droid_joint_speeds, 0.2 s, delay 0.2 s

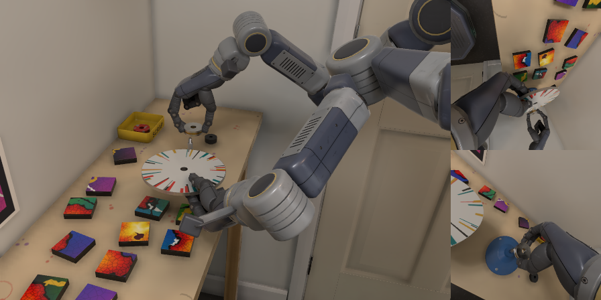R joints 27 39 -47 100 16 -91 24, 541 -141 105, 0 -1 -100, 100 7 0, 34, tips 15 20 124, 24 69 125, 6 70 125, -10 42 56, -22 42 50. L joints -57 74 120 115 -12 -100 60, 475 76 111, 66 -75 6, -4 5 100, 0, tips 15 -39 124, 24 -53 125, 7 -53 125, -10 -43 56, -22 -42 51. Torso joints 573. Camera 313 641 529, 16 -84 -51, -98 -21 4

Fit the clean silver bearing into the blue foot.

[-0.01, 0.00, 0.00, -0.01, 0.00, 0.00, 0.00, 0.80, 0.000, 0.000, 0.000, 0.000, 0.000, 0.000, 0.000, 0.000, 0.000, 0.000, 0.000, 0.000, 0.000, 0.000, 0.000, 0.00, 0.00, 0.00, 0.00, 0.00, 0.00, 0.00, 1.00, 0.000, 0.000, 0.000, 0.000, 0.000, 0.000, 0.000, 0.000, 0.000, 0.000, 0.000, 0.000, 0.000, 0.000, 0.000, 0.000]
